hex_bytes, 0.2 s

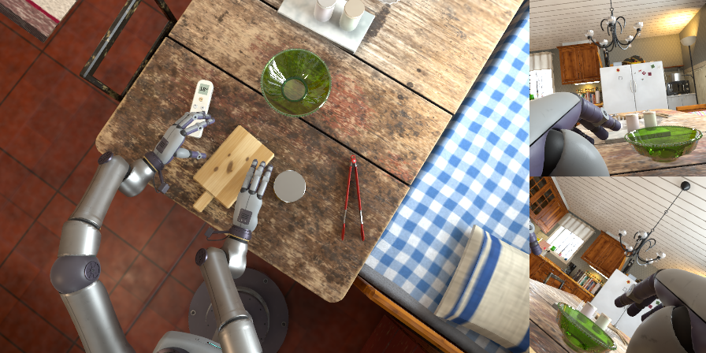R -44 961 76, 26 66 70, 20 -75 63, 106, tips 17 -13 136, 28 115 137, 5 116 138, -18 116 134. L -196 970 205, 73 64 25, -25 58 -78, 106, tips 17 12 136, 28 -115 137, 6 -116 138, -18 -116 134. Camera 1847, -1 100 9, 100 1 0

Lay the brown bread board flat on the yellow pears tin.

84A7F385C7B98027DD0008008008008008008008008008008008008007BE80586D83080D936000800800800800800800800800800800800800
